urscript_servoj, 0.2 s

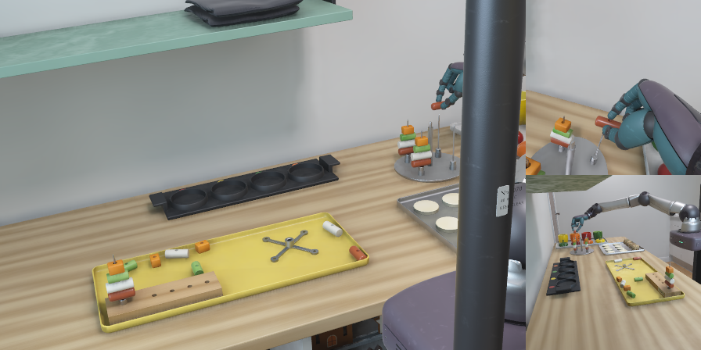R joints 59 73 62 47 -5 38 -37, 745 -318 975, 36 38 -85, 93 -12 34, 3, tips 15 33 124, 16 59 126, 6 44 70, -10 41 62, -21 40 56. Torso joints 637. Base. Camera -553 526 1498, 87 -26 -41, -32 -94 -9
servoj([1.0243, 1.2750, 1.0743, 0.8187, -0.0923, 0.6573, -0.6450])
rq_move(246)
set_thumb([0.015, 0.033, 0.124])
set_index([0.016, 0.059, 0.126])
set_middle([0.006, 0.044, 0.070])
set_ring([-0.010, 0.041, 0.062])
set_little([-0.021, 0.040, 0.056])
set_torso([0.637])
set_base([0.000, 0.000, 0.0000])

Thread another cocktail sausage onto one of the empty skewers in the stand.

servoj([1.0256, 1.2755, 1.0733, 0.8217, -0.0933, 0.6530, -0.6463])
rq_move(255)
set_thumb([0.015, 0.037, 0.123])
set_index([0.016, 0.056, 0.125])
set_base([0.000, 0.000, -0.0001])
